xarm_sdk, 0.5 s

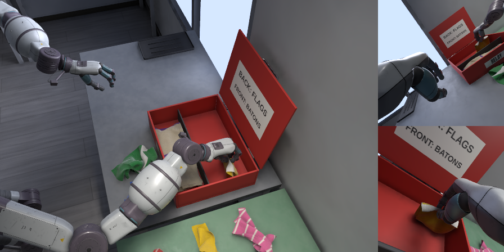R 1018 -243 116, 35 0 -94, 94 -2 35, 2, tips 21 46 152, 30 68 154, 6 68 154. L 627 227 231, 42 -7 -91, -89 16 -42, 29, tips 21 -33 153, 30 -83 154, 6 -83 154. Base. Camera 612 -886 1254, 21 59 -78, 94 -34 0
right.set_servo_cartesian([1018.1, -243.1, 116.4, 159.8, -0.3, 89.0])
right.set_gripper_position(12)
right.move_thumb(20.8, 46.0, 152.1)
right.move_index(29.8, 67.6, 153.7)
right.move_middle(5.7, 68.5, 153.8)
left.set_servo_cartesian([627.5, 226.5, 230.9, -155.1, 0.4, -99.9])
left.set_gripper_position(210)
left.move_thumb(21.3, -33.1, 153.1)
left.move_index(29.9, -82.7, 154.1)
left.move_middle(5.7, -83.2, 154.1)
base.move(0.0, 0.0, 0.0)

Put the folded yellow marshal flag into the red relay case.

right.set_servo_cartesian([1003.9, -242.6, 100.0, 163.0, -0.3, 89.0])
right.set_gripper_position(0)
right.move_thumb(22.5, 52.7, 150.2)
right.move_index(29.2, 64.1, 152.9)
right.move_middle(5.8, 67.0, 153.2)
left.set_servo_cartesian([627.4, 226.6, 230.9, -155.1, 0.4, -99.9])
left.set_gripper_position(209)
left.move_thumb(21.4, -32.9, 153.1)
left.move_index(29.9, -82.8, 154.0)
left.move_middle(5.7, -83.3, 154.0)
base.move(0.0, -0.1, 0.0)
